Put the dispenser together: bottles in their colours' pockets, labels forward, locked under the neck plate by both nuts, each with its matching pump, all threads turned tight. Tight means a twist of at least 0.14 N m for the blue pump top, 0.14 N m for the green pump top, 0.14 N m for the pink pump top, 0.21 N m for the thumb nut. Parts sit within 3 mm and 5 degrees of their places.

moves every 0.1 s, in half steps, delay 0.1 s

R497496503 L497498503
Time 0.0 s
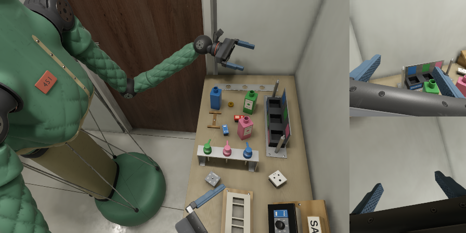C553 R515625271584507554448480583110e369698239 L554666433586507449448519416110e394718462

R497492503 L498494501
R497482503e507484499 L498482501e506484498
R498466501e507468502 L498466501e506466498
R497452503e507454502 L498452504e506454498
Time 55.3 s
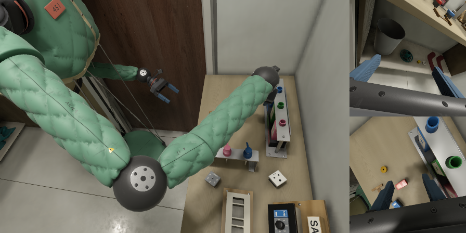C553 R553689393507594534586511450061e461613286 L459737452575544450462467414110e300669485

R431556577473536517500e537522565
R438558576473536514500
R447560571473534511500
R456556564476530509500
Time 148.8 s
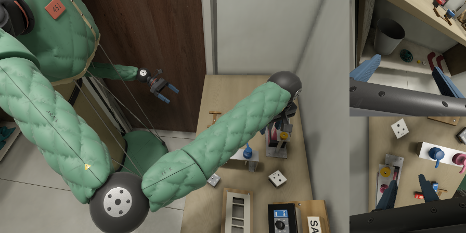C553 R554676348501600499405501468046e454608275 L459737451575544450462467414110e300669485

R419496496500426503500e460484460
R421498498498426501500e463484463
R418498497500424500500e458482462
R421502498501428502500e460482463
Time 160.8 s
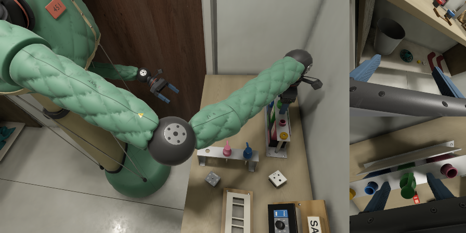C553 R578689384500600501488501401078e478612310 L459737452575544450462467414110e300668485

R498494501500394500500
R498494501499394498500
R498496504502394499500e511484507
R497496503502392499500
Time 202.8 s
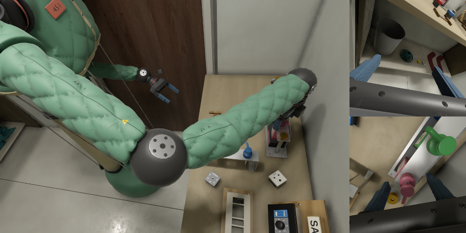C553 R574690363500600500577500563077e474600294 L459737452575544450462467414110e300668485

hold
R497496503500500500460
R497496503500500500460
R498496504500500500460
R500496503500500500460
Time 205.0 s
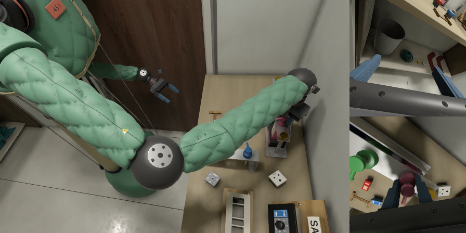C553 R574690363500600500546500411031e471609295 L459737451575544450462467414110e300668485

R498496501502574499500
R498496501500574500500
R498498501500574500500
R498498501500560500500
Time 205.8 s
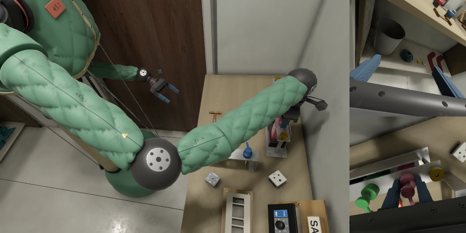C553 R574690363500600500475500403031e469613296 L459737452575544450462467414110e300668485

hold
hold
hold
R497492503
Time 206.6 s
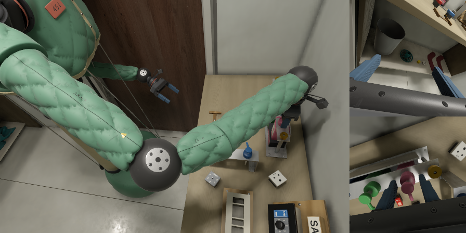C553 R574686363500600500474500403046e469611295 L459737452575544450462467414110e300668485

R494442499499490498500
R485456494500480500500
R469460481501464502500
R455458467500450500500e476470452
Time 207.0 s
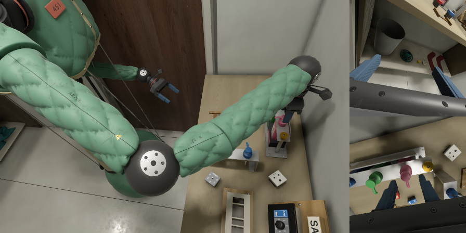C553 R572676362500600500484500401046e469607292 L459737452575544450462467414110e300668485

R439462457500438500500
R426472450500430500500
R417492446500426500500
R417506446498426501500
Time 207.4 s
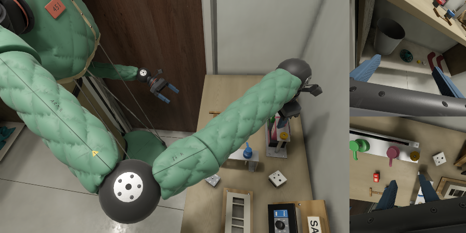C553 R559670352501600500530500405046e460601278 L459737451575544450462467414110e300668485

R420520446498426501500e443486443
R424526448498426501500e444486447
R437530458501438502500e452492459
R448530468501448502500
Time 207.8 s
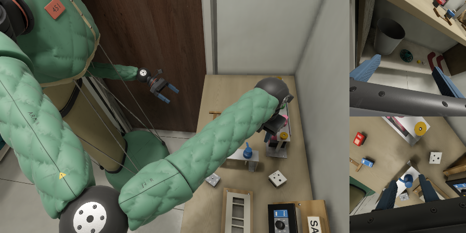C553 R542676339500600500577500436046e445597263 L459737452575544450462467414110e300669485

R465522479500464500500
R478516489500478500500
R492506496500490500500
hold
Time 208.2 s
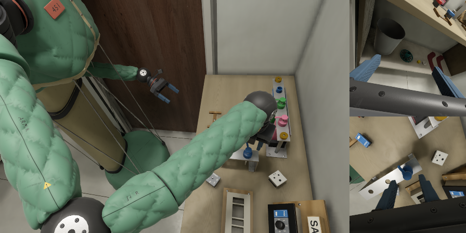C553 R537680336500600501587500451046e441597260 L459737452575544450462467414110e300668485

hold
hold
R497508503
R496522501
R496540501
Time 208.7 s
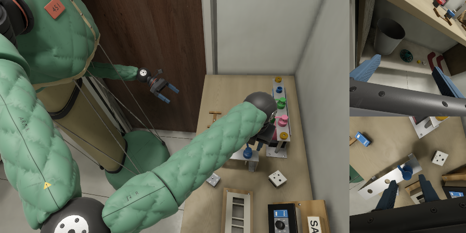C553 R538680336500600500587500451046e441598260 L459737452575544450462467414110e300668485

R498550501
R498552501
R497548503
R498534501
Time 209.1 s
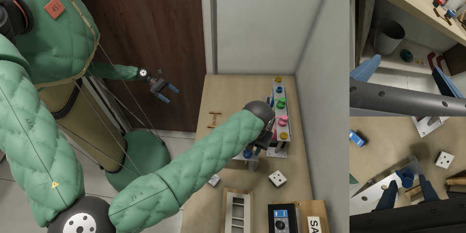C553 R537690336500600501587500451046e441602262 L459737451575544450462467414110e300668485

R497520503
R497508503
hold
hold
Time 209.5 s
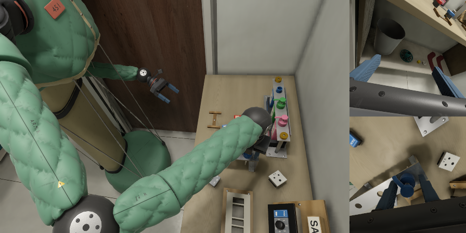C553 R537696336500600500587500451046e441605263 L459737452575544450462467414110e300668485

hold
R498498501500500500479
hold
R498496501
hold
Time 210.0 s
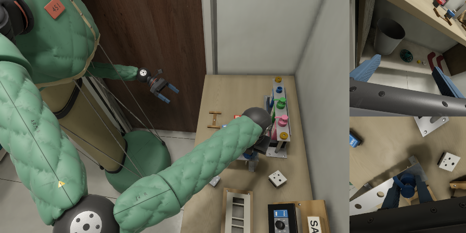C553 R537696336500600501587500451032e441605263 L459737452575544450462467414110e300668485

R498490501e508490501
R497478503e507488499
R500456503499500498490
R498432504
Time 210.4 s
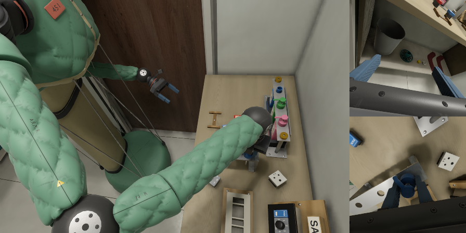C553 R537695336500600501587500451032e441603263 L459737451575544450462467414110e300669485

R498412501
R498402501
R497416503
R498438504
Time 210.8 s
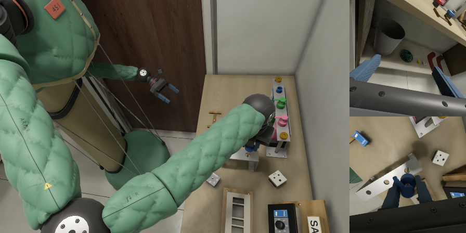C553 R537679336501600500587499451031e440597260 L459737452575544450462467414110e300668485

R500464510500498503500
R506478526500496503500e522490511
R512484550500490500500
R518484573499482498500
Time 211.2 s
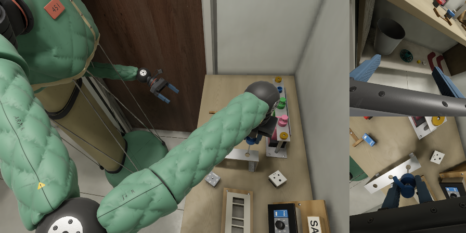C553 R538670338500600500588500453031e442594260 L459737451575544450462467414110e300669485

R528482591500474500500
R538480603500470500500
R545480606500468500500
R548480603499468498500e576504575
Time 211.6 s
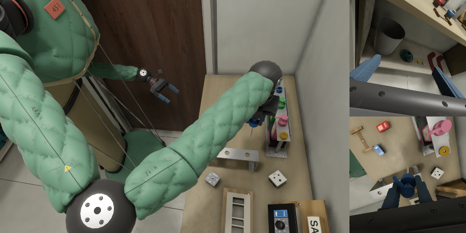C553 R545667358500600500596500471031e457596273 L459737452575544450462467414110e300669485

R554480598500468500500e576496577
R558478597500468500500e575494583
R563478596500466500500e572498588
R567476595500466497500e570496593
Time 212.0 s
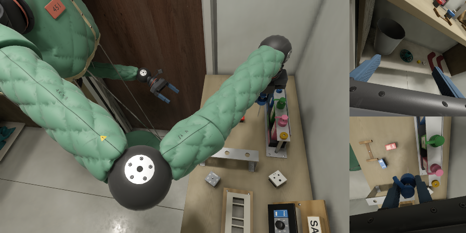C553 R555664375499600500600501490031e469595285 L459737452575544450462467414110e300668485

R569480588500468497500e566492593
R573478587500468500500e565490602
R573478577500470500500e559490601
R566482565500474497500e549488589
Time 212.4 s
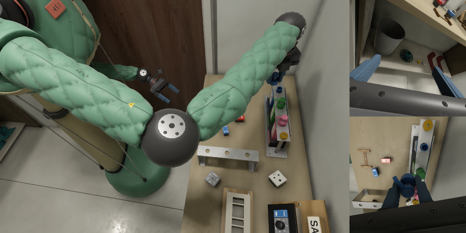C553 R570660394499600500599501514031e482593304 L459737452575544450462467414110e300668485

R555488548500478497500
R534494529500486500500
R517498515500492500500
hold
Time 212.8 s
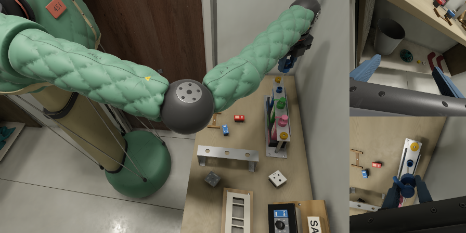C553 R582659405499600500595501530031e490591319 L459737452575544450462467414110e300668485

hold
hold
hold
hold
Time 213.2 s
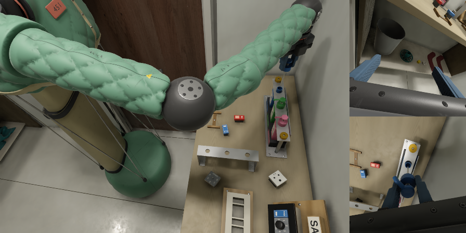C553 R582659405499600500595501531031e490591319 L459737452575544450462467414110e300668485

R497498500
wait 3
R498502501501494502500
R497512503501486502500
R497526503501476502500
R497540503503468500500
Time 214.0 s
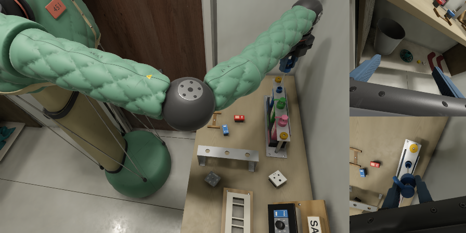C553 R582660405499600501594501535031e490592320 L459737452575544450462467414110e300668485

R497550500503464500500
R497554500503464500500
R498554501500464500500
R498556501502464499500
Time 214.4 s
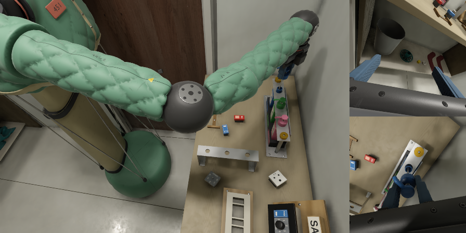C553 R582670405497600502582501557031e489596321 L459737452575544450462467414110e300668485

R497554500502466499500e502520522
R497550500502468499500
R498538501499478498500
R497530503499488498500
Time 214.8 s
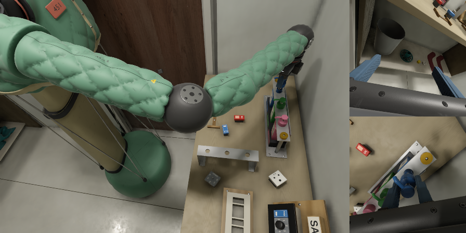C553 R582682405497600502566500575031e489600324 L459737452575544450462467414110e300668485

R497520503
R497516500
R497506500
hold
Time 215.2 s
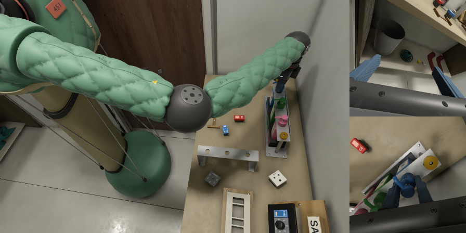C553 R582688405498600501561500579031e489603325 L459737452575544450462467414110e300668485

hold
hold
R498500501500546503500
R498500501498592501500e497516513
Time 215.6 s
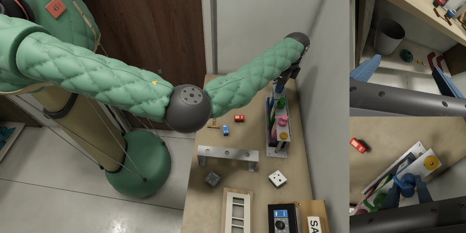C553 R582688405498600501562500579031e488603325 L459737452575544450462467414110e300668485

R497500500497614503500
R497500500497618503500e497516513
R496500501497618503500
R496500501497616503500
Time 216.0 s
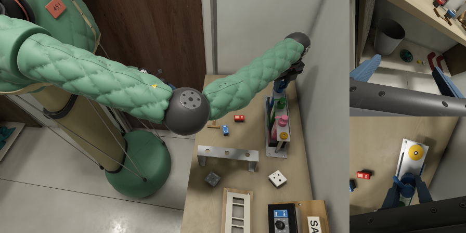C553 R582688405498600502598501519031e487606325 L459737452575544450462467414110e300668485

R496500501498618504500e498518517
R496500501498616504500
R496500501498616504500
R496500501498616504500
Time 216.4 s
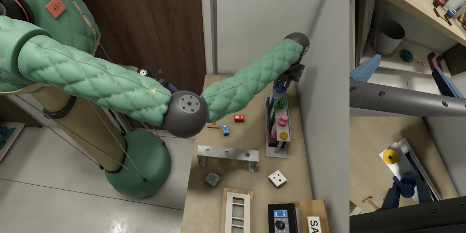C553 R582688405499600502580502440031e486609326 L459737452575544450462467414110e300668485

R496498501499616506500e497520518
R496498501498616504500
R497498503498614504500
R497498503498616501500e495524517
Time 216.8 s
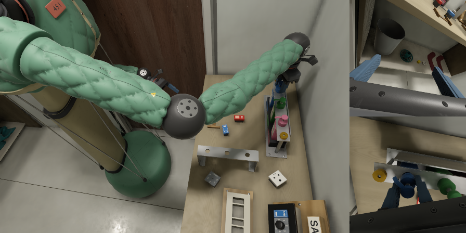C553 R582688405498600501511502401031e485613327 L459737452575544450462467414110e300668485

R496498501498616501500
R496498501497614503500
R496498501498614504500e496524524
R496498501498608504500
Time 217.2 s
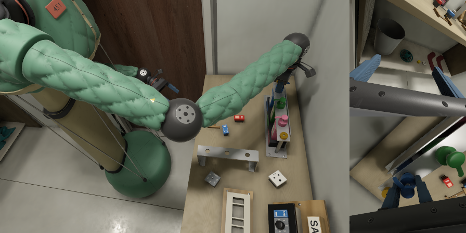C553 R582688405498600502434500425031e482619328 L459737452575544450462467414110e300668485

R496498501497570503500
R497498503498528501500
hold
hold
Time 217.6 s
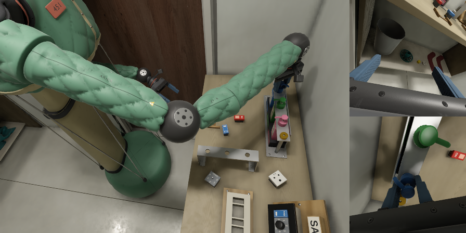C553 R582688405498600502406499467031e481622330 L459737452575544450462467414110e300668485

R496496501500492503540
R497492503501478502540
R497492503500446500540e513480503
R496492501502414499540e516472500
